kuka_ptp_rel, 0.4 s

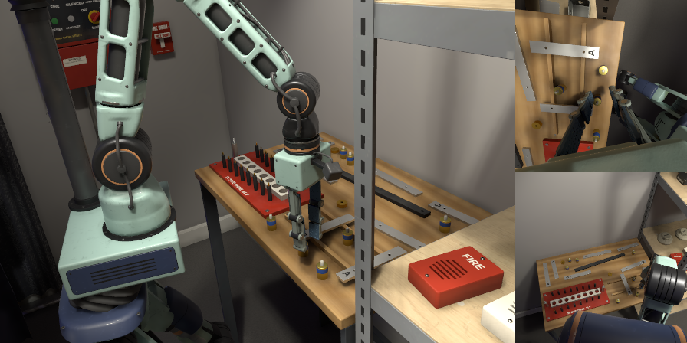R joints 3 10 -22 131 6 40 28, 344 -136 73, 0 0 -100, -84 -55 0, 38. Torso joints 336. Base. Camera 109 -840 577, 19 88 -44, 96 -25 -10

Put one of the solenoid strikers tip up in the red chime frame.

PTP_REL {A1 2.97, A2 1.51, A3 -1.05, A4 -3.58, A5 0.87, A6 2.29, A7 -3.85}
